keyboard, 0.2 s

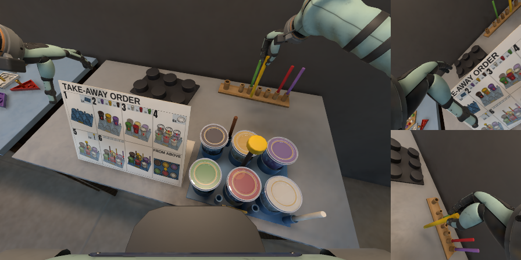R 234 311 485, 0 100 2, -21 -1 98, 7, tips 12 27 104, 20 46 105, 5 48 105. L -294 258 307, 1 100 0, -24 0 -97, 81, tips 13 24 95, 18 -102 96, 3 -103 97. Base. Head 0 52. Camera 583, 0 83 55, 100 0 0

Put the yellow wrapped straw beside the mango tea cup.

R> d1 r6 s47 q4 x2
